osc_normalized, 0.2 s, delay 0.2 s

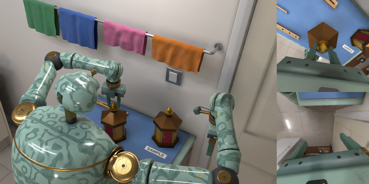R 410 -434 273, 0 -1 -100, 98 20 0, 110. L 440 78 223, 0 0 -100, 35 -94 0, 38. Base. Camera -446 -561 1119, 70 39 -60, 52 -86 4

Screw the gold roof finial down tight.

[0.000, 0.000, 0.000, 0.000, 0.000, 0.000, -1.00, -0.003, -0.003, 0.002, 0.001, -0.001, 0.598, 0.31, 0.000, 0.000, 0.000]
